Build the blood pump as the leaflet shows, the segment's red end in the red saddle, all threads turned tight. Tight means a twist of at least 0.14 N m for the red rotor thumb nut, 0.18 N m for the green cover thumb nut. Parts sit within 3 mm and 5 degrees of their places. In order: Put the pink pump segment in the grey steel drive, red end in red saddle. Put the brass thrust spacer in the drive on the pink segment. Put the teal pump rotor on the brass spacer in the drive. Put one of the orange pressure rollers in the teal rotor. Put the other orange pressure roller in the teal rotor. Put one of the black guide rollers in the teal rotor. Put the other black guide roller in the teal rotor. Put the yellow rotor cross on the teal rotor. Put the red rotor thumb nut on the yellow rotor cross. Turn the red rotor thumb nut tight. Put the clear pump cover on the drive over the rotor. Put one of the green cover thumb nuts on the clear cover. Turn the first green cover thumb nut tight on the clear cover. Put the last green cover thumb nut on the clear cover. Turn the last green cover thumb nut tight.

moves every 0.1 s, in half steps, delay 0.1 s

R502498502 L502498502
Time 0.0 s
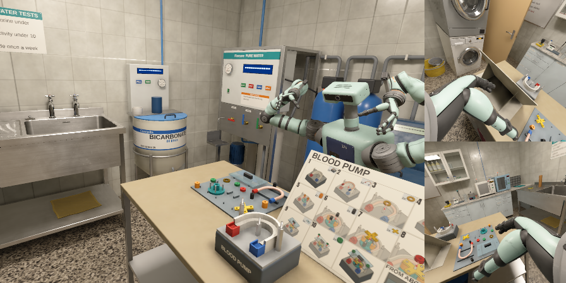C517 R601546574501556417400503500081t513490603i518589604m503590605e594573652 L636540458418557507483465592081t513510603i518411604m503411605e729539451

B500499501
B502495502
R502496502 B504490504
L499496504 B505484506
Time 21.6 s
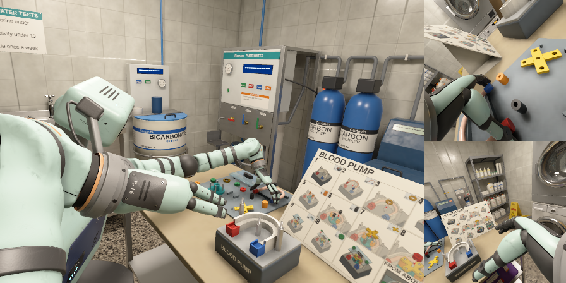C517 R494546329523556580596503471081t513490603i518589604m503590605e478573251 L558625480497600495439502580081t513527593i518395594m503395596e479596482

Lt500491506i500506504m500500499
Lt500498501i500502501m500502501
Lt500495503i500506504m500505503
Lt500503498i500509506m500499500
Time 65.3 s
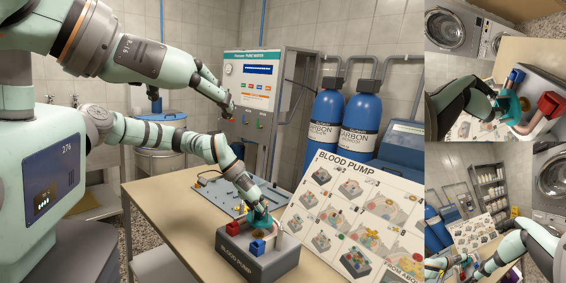C517 R494512328522556580596504471081t513490603i518589604m503590605e441525240 L536593397540587530440500580008t513475604i513447605m505462553e474566469

L498508500
L498506500
L498506502
L496508503
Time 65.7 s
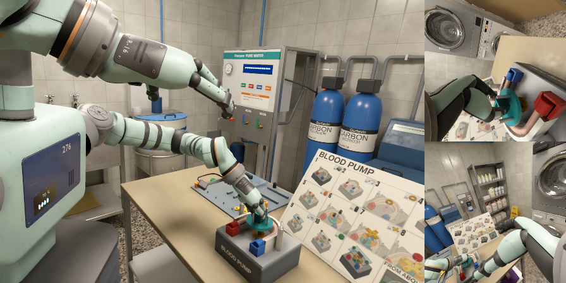C517 R494512328522556580596504471081t513490603i518589604m503590605e441525240 L536595397540587530440500580008t513475604i513447605m505462553e474568469

L496508501
L498508500
L498508500
L498508500
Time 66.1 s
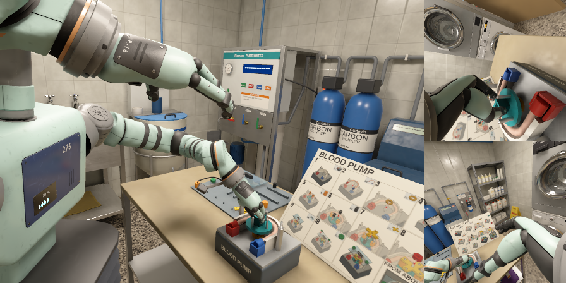C517 R494512328522556580596504471081t513490603i518589604m503590605e441525240 L535598397540587530440500580008t513475604i513447605m505462553e473569469

L498508500
L498506500
L498506500
L496508501
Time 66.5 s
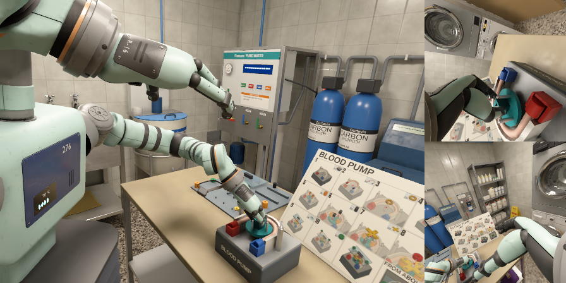C517 R494512328522556580596504471081t513490603i518589604m503590605e441525240 L536600397540587530440500580008t513475604i513447605m505462553e473571469

L496508501
L498506500
L498506500
L498504500
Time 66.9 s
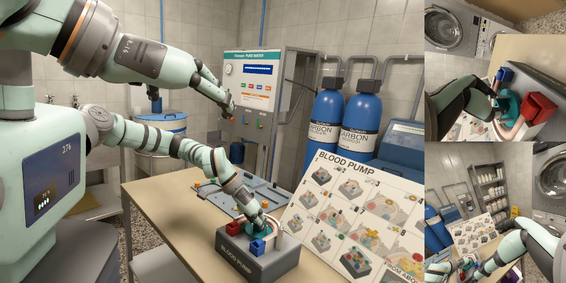C517 R494512328522556580596504471081t513490603i518589604m503590605e441525240 L536602397540587530440500580008t512475604i513447605m505462553e472572468

hold
L496498501
hold
hold
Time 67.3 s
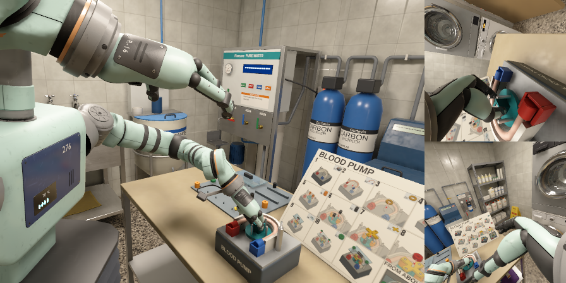C517 R494512328522556580596504471081t513490603i518589604m503590605e441525240 L536603397540587530440500580008t512475604i513447605m505462553e472572468

L498498500t500491497i501509497
Lt501500500i500501500
Lt500501500i500499500
Lt500501500i500498500
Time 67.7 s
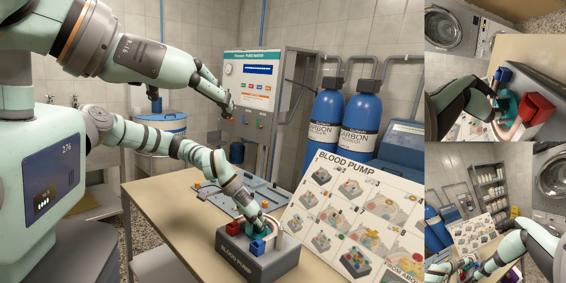C517 R494512328522556580596504471081t513490603i518589604m503590605e441525240 L535603397540587530440500580011t512477604i513445605m505462553e472572468

Lt500501500i500498500
Lt500502500i500498500
Lt500504500i500497500
Lt500503500i500498500
Li500498500m500501504
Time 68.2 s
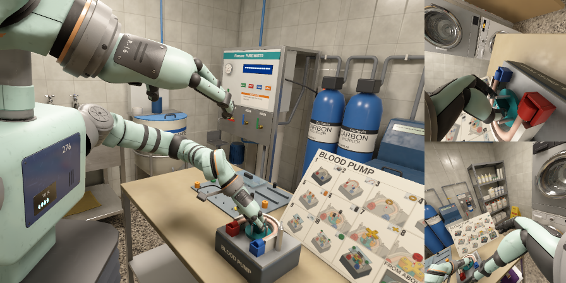C517 R494512328522556580596504471081t513490603i518589604m503590605e441525240 L536603397540587530440500580015t512480604i513442605m505462553e472572468

Lt501501500m500501506
L496488501i500499500m500501506
L492476497m500500505
L489460495m500501503
